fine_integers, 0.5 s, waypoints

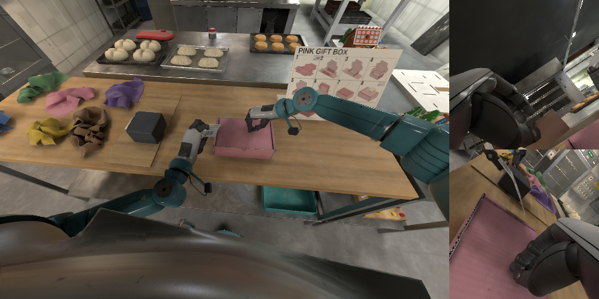R 537 -16 86, 5 18 -98, 21 96 18, 0, tips 13 44 121, 23 50 126, 3 50 125. L 432 142 150, 85 -12 -52, -52 -6 -85, 17, tips 15 -31 124, 21 -63 125, 4 -63 125. Base. Camera 123 14 542, 54 11 -83, 19 -98 0
53745,-1588,8589,3326,30826,2804,0,1321,4356,12136,2284,5030,12566,313,4984,12497,43217,14155,14968,-16298,16410,-10403,1680,1471,-3137,12429,2117,-6330,12524,438,-6305,12542,0,0,0

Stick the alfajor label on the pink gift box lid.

51011,-2054,8863,3314,30919,2721,0,1303,4178,12171,2268,4993,12598,311,5054,12576,43122,14604,15021,-16305,16385,-10383,1795,1453,-3024,12429,2112,-6285,12525,508,-6327,12543,-3,18,-1
